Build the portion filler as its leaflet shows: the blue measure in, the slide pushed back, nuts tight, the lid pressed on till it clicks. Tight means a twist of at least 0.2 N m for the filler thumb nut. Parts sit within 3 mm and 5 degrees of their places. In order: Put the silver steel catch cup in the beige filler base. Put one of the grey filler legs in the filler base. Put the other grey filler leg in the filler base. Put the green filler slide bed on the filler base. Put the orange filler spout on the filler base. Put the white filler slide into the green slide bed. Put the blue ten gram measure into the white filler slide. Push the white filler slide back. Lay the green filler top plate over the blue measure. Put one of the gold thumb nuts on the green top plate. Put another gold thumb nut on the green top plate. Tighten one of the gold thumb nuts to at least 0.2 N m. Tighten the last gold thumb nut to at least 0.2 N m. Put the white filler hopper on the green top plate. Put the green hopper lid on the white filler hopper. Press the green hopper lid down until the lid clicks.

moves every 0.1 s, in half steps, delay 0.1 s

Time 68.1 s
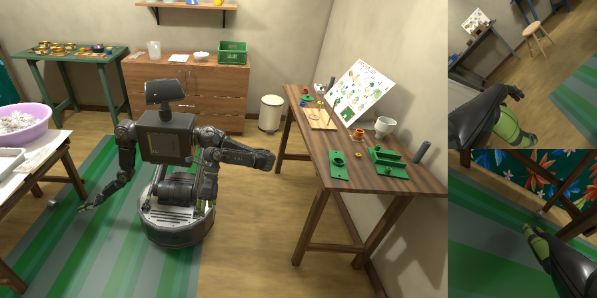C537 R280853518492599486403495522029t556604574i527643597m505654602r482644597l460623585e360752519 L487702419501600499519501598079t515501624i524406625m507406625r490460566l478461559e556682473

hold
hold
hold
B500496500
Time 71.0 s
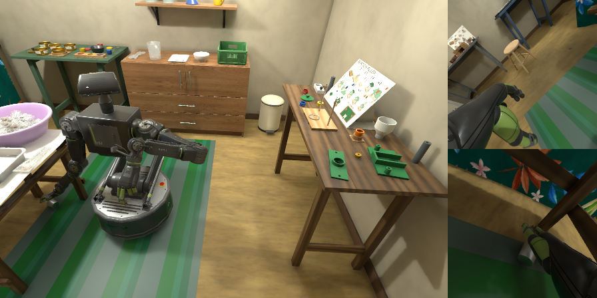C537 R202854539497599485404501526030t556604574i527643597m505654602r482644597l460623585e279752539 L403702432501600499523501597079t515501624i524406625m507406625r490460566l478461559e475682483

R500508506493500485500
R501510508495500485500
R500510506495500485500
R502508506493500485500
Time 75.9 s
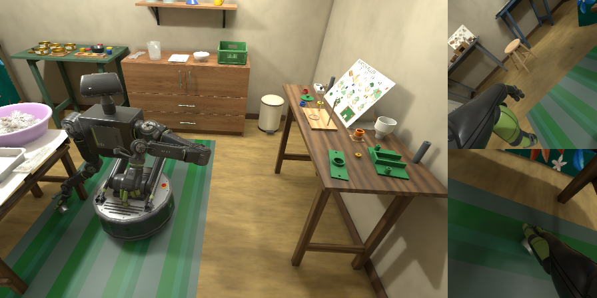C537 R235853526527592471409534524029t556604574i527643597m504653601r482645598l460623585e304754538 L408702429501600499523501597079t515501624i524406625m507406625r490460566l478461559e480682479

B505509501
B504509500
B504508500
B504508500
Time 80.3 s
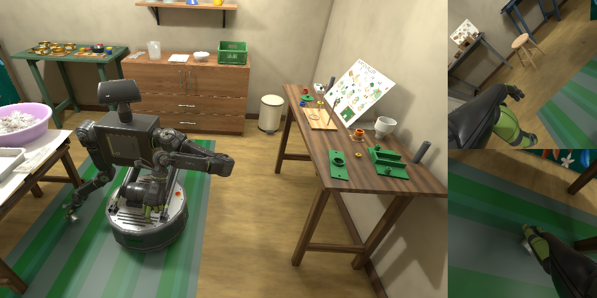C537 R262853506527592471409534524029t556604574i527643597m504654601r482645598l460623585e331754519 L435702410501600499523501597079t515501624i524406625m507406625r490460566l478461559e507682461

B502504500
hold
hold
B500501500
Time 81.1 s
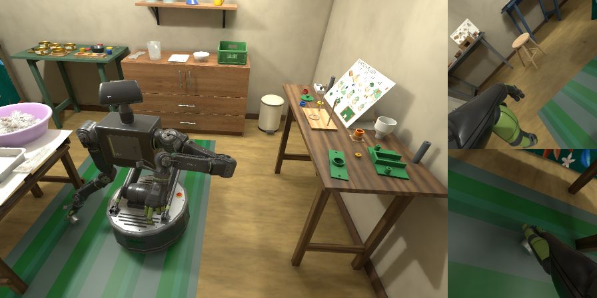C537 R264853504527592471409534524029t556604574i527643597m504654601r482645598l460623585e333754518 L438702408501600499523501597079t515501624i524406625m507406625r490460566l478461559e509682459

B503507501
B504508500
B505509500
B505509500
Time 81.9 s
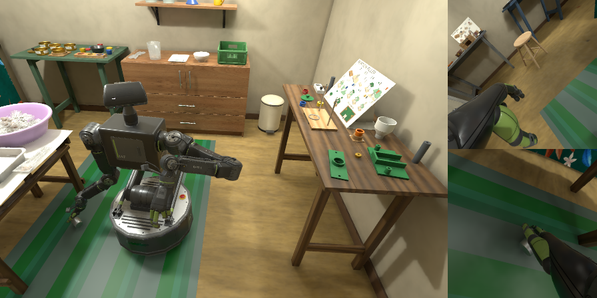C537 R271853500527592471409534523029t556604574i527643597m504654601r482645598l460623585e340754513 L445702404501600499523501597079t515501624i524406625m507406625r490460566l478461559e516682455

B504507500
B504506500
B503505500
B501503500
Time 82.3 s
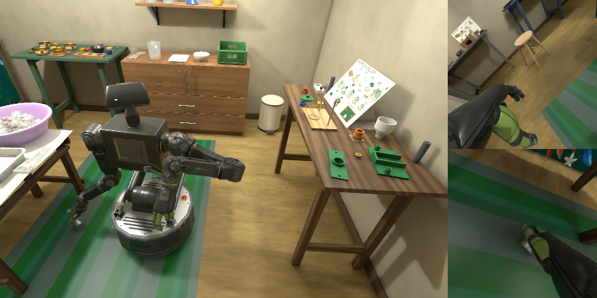C537 R274853497527592471409534524029t556604574i527643597m504654601r482645598l460623585e343754511 L447702401501600499523501597079t515501624i524406625m507406625r490460566l478461559e519682453

B501502500
hold
hold
B501502500
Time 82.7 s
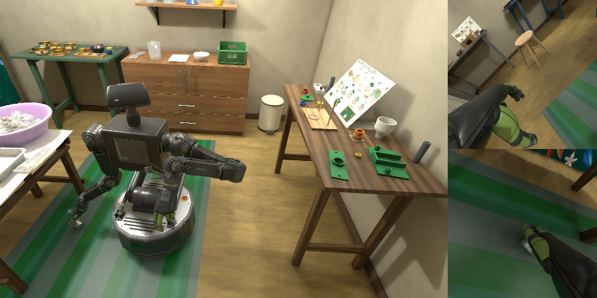C537 R274853497527592471409534524029t556604574i527643597m504654601r482645598l460623585e343754511 L448702401501600499523501597079t515501624i524406625m507406625r490460566l478461559e519682452

B502504501
Rm500500501 B503506501
B503506500
B503507500
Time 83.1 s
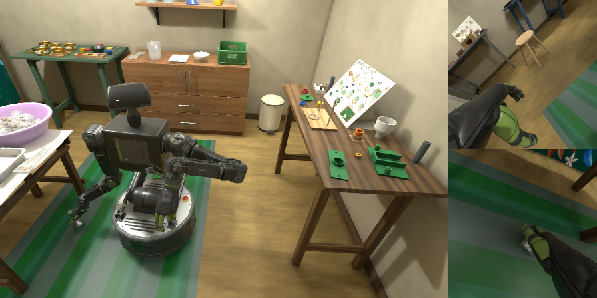C537 R276853496527592471409534523030t556604574i527643597m504655601r482645598l460623585e345754509 L450702400501600499523501597079t515501624i524406625m507406625r490460566l478461559e521682451

Rm500498502 B504508500
Rm500497503 B505509500
Rm500498502 B505509500
Rm500500499 B504509500
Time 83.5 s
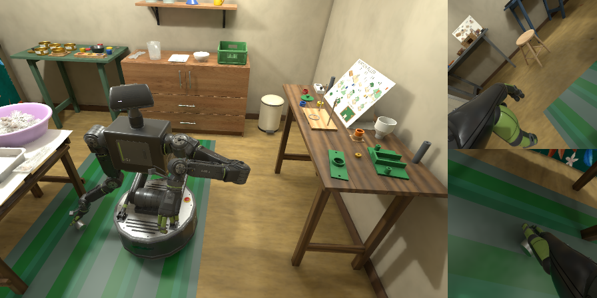C537 R279853493527592472409534523029t556604574i527643597m504653603r482645598l460623585e349754507 L453702398501600499523501597079t515501624i524406625m507406625r490460566l478461559e525682449

B504509500
B504509500
Rr500501499 B504508500
Rr500500499 B504507500
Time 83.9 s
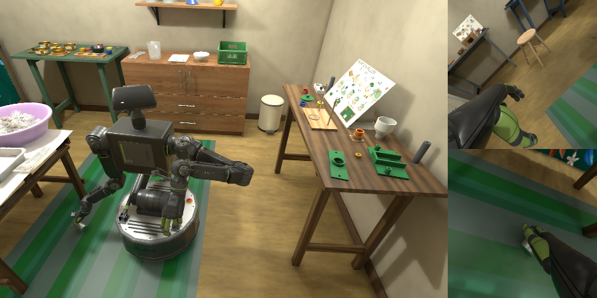C537 R283853491527592471409534523029t556604574i527643597m504653602r482645598l460623585e352754505 L457702395501600499523501597079t515501624i524406625m507406625r490460566l478461559e528682447

B503506501
Rr500499500 B502504501
B502503500
hold
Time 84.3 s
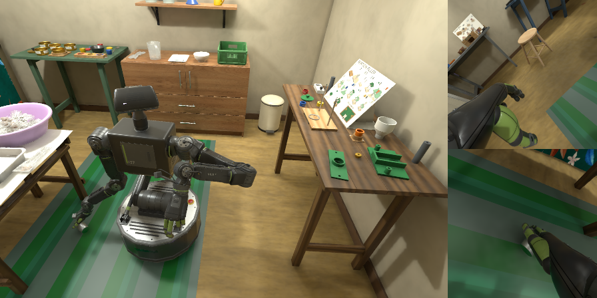C537 R285853489527592471409534523029t556604574i527643597m504653601r482645597l460623585e354754503 L459702394501600499522501597079t515501624i524406625m507406625r490460566l478461559e530682445

hold
B500501500
B501503500
B502504500
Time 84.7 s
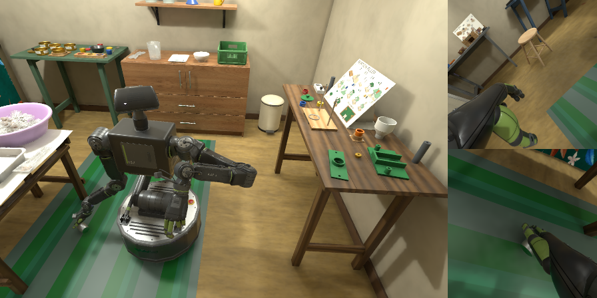C537 R285853489527592471409534523029t556604574i527643597m504653601r482645597l460623585e355754503 L459702394501600499522501597079t515501624i524406625m507406625r490460566l478461559e531682445

B503505500
B503507500
B504508500
B504508500
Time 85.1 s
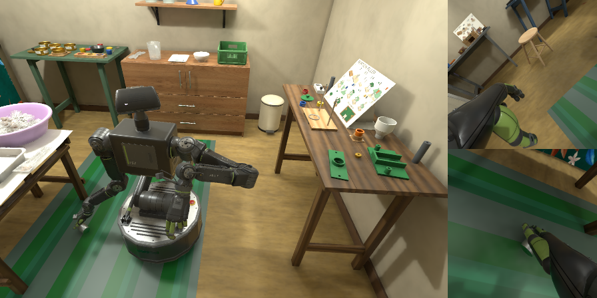C537 R288853487527592471409534523029t556604574i527643597m504653601r482645597l460623585e357754501 L462702392501600499522501597079t515501624i524406625m507406625r490460566l478461559e533682443

B505509500
B505509501
B505509501
B504509500
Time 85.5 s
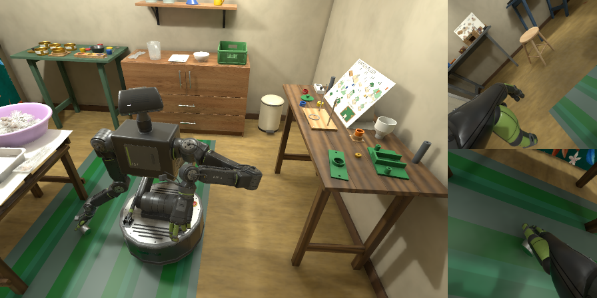C537 R291853485527592472409534523029t556604574i527643597m504653601r482645597l460623585e361754498 L465702389501600499522501597079t515501624i524406625m507406625r490460566l478461559e537682441

B504508500
B504507500
B503507500
B503506500
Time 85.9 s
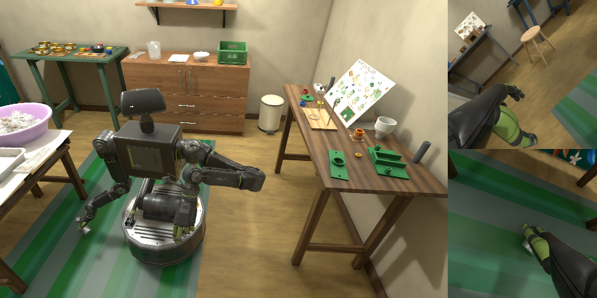C537 R294853482527592472409534523029t556604574i527643597m504653601r482645597l460623585e364754496 L468702387501600499522501597079t515501624i524406625m507406625r490460566l478461559e540682439

B502504500
B501503500
hold
B501501500
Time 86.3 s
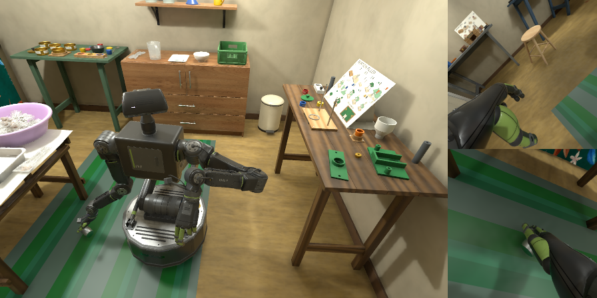C537 R296853482527592472409534523029t556604574i527643597m504653601r482645597l460623585e365754495 L470702386501600499522501597079t515501624i524406625m507406625r490460566l478461559e541682438

R500504500 B502502500
B502504500
B503506500
B503507500
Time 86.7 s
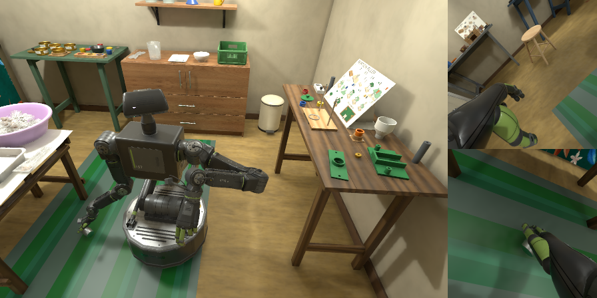C537 R297853481527592472409534523029t556604574i527643597m504653601r482645597l460623585e366754494 L471702385501600499522501597079t515501624i524406625m507406625r490460566l478461559e543682437

B504508500
B504508500
B504508501
B504508501
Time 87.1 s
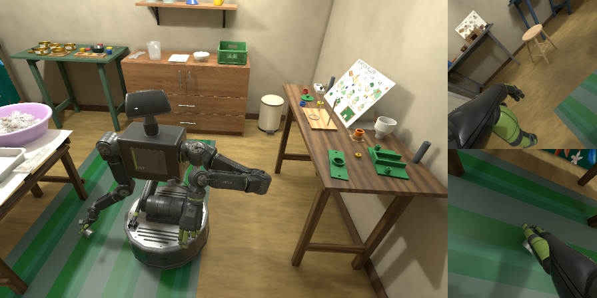C537 R300853478527592472409534523029t556604574i527643597m504653601r482645597l460623585e370754492 L475702383501600499522501597079t515501624i524406625m507406625r490460566l478461559e546682435

B504507500
B503505500
B502503500
hold
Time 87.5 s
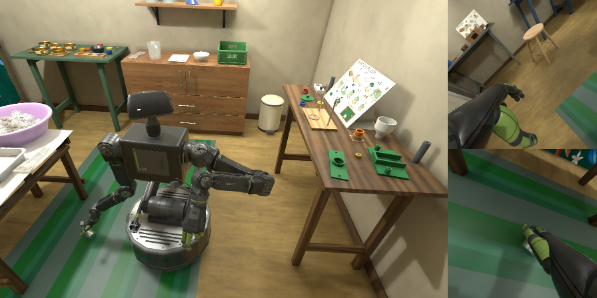C537 R303853476527592472409534523029t556604574i527643597m504653601r482645597l460623585e372754490 L477702381501600499522501598079t515501624i524406625m507406625r490460566l478461559e548682433

hold
hold
R498482501e513498513
R498462501e525496525
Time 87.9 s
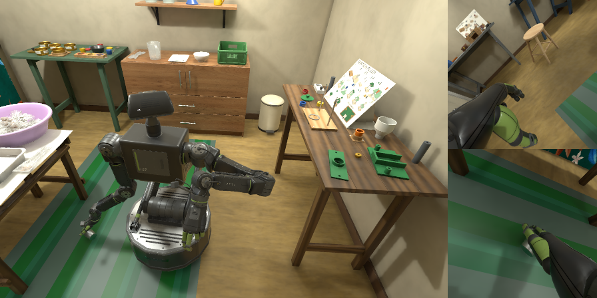C537 R303852476527592471409534523029t556604574i527643597m504653601r482645597l460623585e373754491 L477702381501600499522501597079t515501624i524406625m507406625r490460566l478461559e548682433

R499450498501496502500e528494539
R501450491501488504500e525492551
R508464480500476506500e515490556
R519484468501466510500e503488560
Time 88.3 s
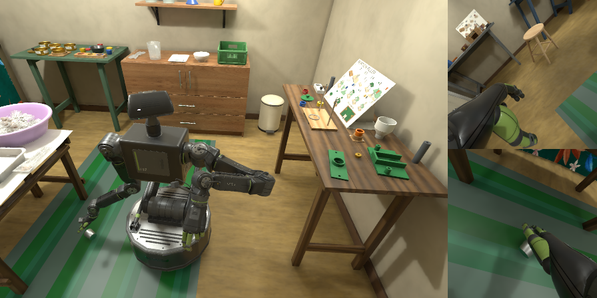C537 R303841475526593474407531518029t556604574i527643597m504653601r482645597l460623585e378752501 L477702381501600499522500597079t515501624i524406625m507406625r490460566l478461559e548682433

R521498463500458513500e491484560
R523506463498456513500e479484558
R521508463499456515500e470484554
R524510465498458513500e462484549
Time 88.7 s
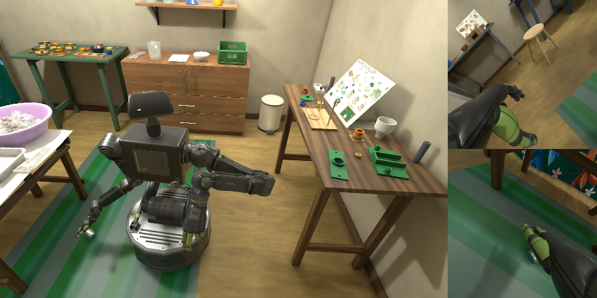C537 R308841468523596483403521488029t556604574i527643597m504653601r482645597l460623585e375749513 L477702381501600499522501597079t515501624i524406625m507406625r490460566l478461559e548682433

R524510465496458514500e460484539
R522510465494458513500e463488527
R520508464494458513500e460490520
R518508466493460511500e455488517
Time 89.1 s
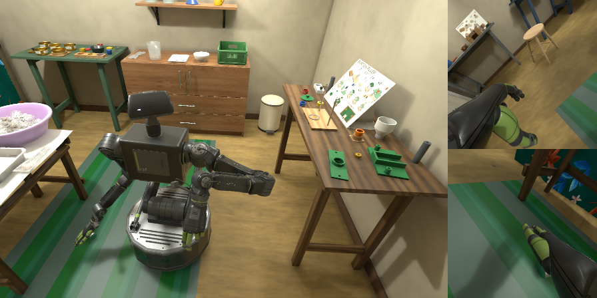C537 R312842460518598487410511457029t556604574i527643597m504653601r482645597l460623585e367746520 L477702381501600499522501598079t515501624i524406625m507406625r490460566l478461559e548682433

R515506476494470508500e460490512
R510506486496480506500
R506504492
hold
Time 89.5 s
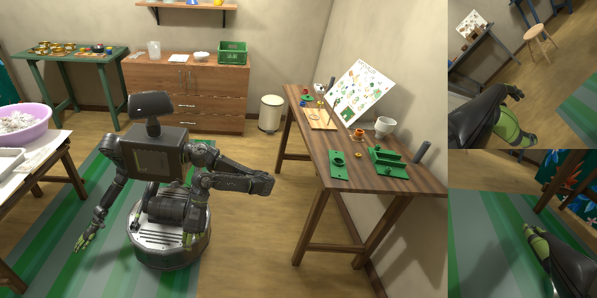C537 R315843455514598487421504439029t556604574i527643597m504653601r482645597l460623585e360745521 L477702381501600499522501597079t515501624i524406625m507406625r490460566l478461559e548682433

hold
hold
hold
Rt511492505i499495506m500498503r500500501
Rt523467521i497485515m500487512r501495506l500499501
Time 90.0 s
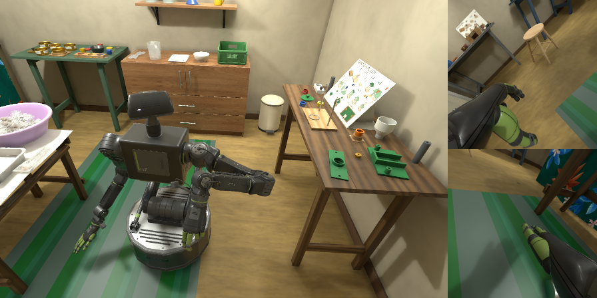C537 R315843455515598487421504439030t558602575i526642598m504653602r482645597l460623585e361745521 L477702381501600499522501597079t515501624i524406625m507406625r490460566l478461559e548682433

Rt513438538i496476520m500473519r503487512l503496505
Rt478416544i496470520m500464517r504473520l507490511
Rt441416528m500471511r504472517l509488512
Rt447446511i499487506m500481505r502482509l508487511
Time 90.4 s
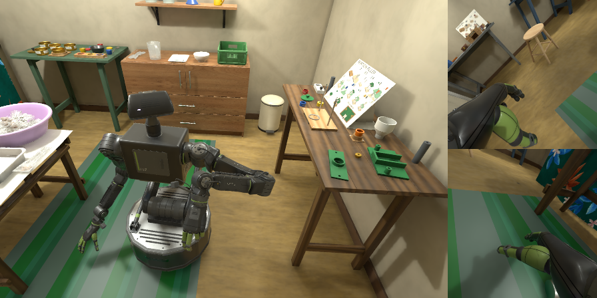C537 R315843455515598487421504439083t548515625i522611622m504615623r486619617l467614595e360745521 L477702381501600499522501598079t515501624i524406625m507406625r490460566l478461559e548682433

Rt469472498m500491502r501488504
Rt489490497l502495504
hold
hold
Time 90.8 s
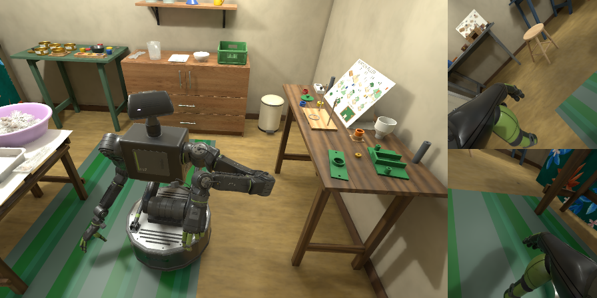C537 R315843455515598487421504439096t516488623i521606624m504606625r487607621l472604602e360745521 L477702381501600499522501597079t515501624i524406625m507406625r490460566l478461559e548682433

Rt499500500 B495497504
B487491510
B477484517
B468478522
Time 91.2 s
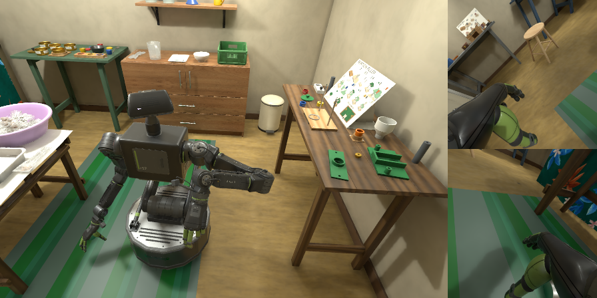C537 R313843458515598487422504437096t515488623i521606624m504606625r487607621l472604602e357745525 L477702388501600499519500598079t515501624i524406625m507406625r490460566l478461559e547682442

B460473528
B454469533
B450466536
B448463538
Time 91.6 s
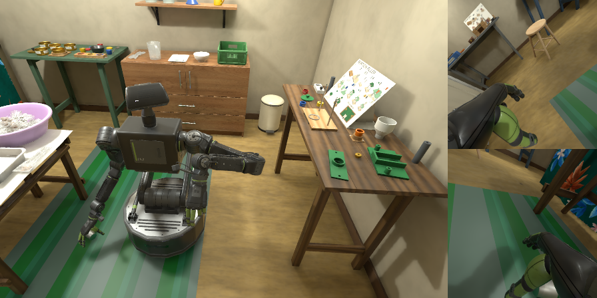C537 R306843468516598489429504430096t515488623i521606624m504606625r487607621l472604602e343745539 L476702415501600499510500599079t515501624i524406625m507406625r490460566l478461559e540682475

B447462539
B448463539
B450465537
B454468533
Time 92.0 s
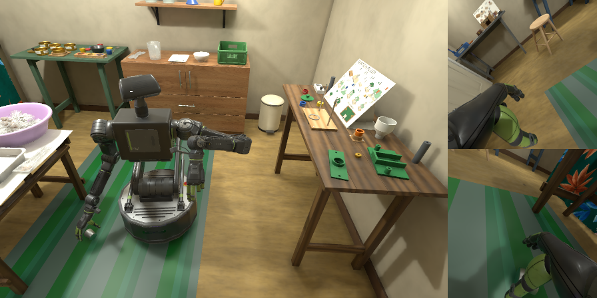C537 R295843478517598491437504422096t515488623i521606624m504606625r487607621l472604602e324745553 L471702445501600499498501600079t515501624i524406625m507406625r490460566l478461559e527682513

B460472529
B467477524
B475483518
B484490511
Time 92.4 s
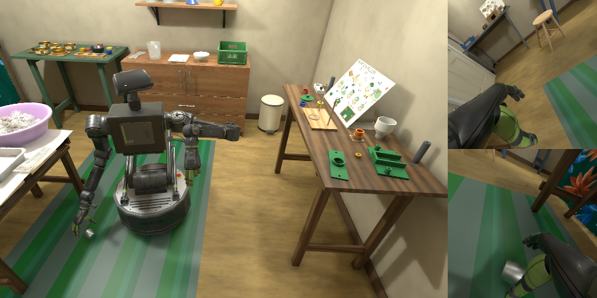C537 R288843485518598492443504418096t515488623i521606624m504606625r487607621l472604602e310745562 L465702465502600499491501600079t515501624i524406625m507406625r490460566l478461559e516682536

B494496505
hold
hold
hold
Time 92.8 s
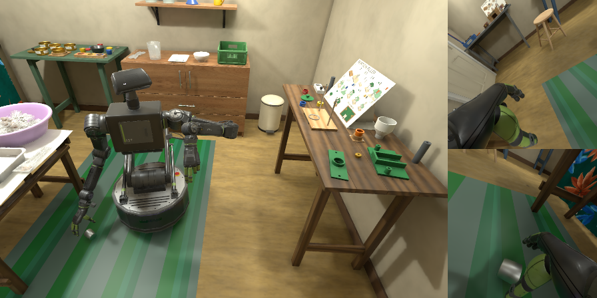C537 R287843485518598492444504417096t515488623i521606624m504606625r487607621l472604602e309745562 L464702467501600500490501599079t515501624i524406625m507406625r490460566l478461559e515682539

hold
R501518502500498500500t500511501i500491501m500488500r500487500l500491505
R503534501498496501500
R503546501498496501500t500507501i500492501m500489500r500490500
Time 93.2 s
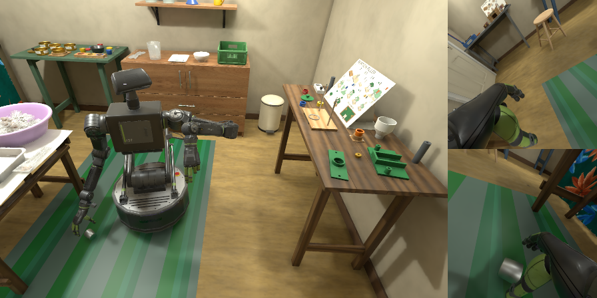C537 R288847485518598492445503416086t515497624i521598625m504597625r487596621l472598606e308745560 L464702467501600500490501599079t515501624i524406625m507406625r490460566l478461559e515682539

R503554503498496501500t500505500i500494500l501497501
R501556502t500505501i500496501m499500500
R500552500501498502500t500503500i500498500m500499500r500499500
R500546500t500503500i500498500m500498500
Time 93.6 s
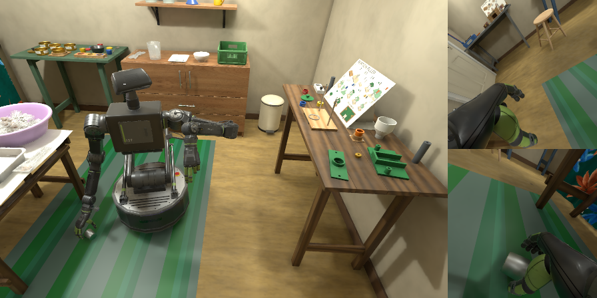C537 R288858485518598491447502415076t515502625i521593626m504593625r487593622l473592608e304748549 L464702467501600500490501599079t515501624i524406625m507406625r490460566l478461559e515682539

R500538500t500498500i500502500m501500500
R500528500t500499500i499500500m500501500l499503499
R500520500m500501500
R500512500i500499500
